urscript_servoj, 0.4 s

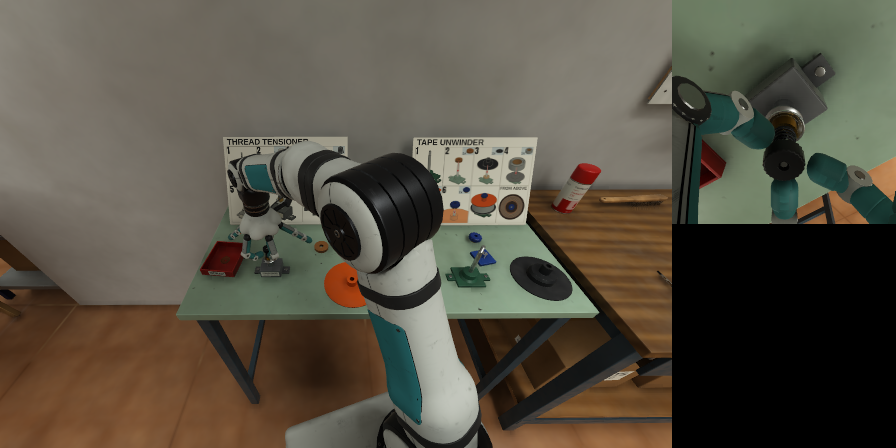R joints -20 21 94 0 65 -139, 573 192 87, 0 0 -100, -94 34 0, 30, tips 0 -23 132, 113 -37 129, 14 18 133, -13 19 132, -113 -37 129. Torso joints 531. Base. Head -17 41. Camera 23 163 645, 72 -22 -66, -30 -96 0
servoj([-0.3566, 0.3651, 1.6382, 0.0012, 1.1359, -2.4344])
rq_move(206)
set_thumb([0.000, -0.023, 0.132])
set_index([0.113, -0.037, 0.129])
set_middle([0.014, 0.018, 0.133])
set_ring([-0.013, 0.019, 0.132])
set_little([-0.113, -0.037, 0.129])
set_torso([0.531])
set_base([0.000, 0.000, 0.0000])
set_head([-0.3000, 0.7209])

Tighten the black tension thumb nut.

servoj([-0.3576, 0.3661, 1.6367, -0.0004, 1.1386, -2.8616])
rq_move(222)
set_thumb([0.000, -0.019, 0.132])
set_middle([0.011, 0.015, 0.133])
set_ring([-0.011, 0.015, 0.132])
set_little([-0.114, -0.037, 0.128])
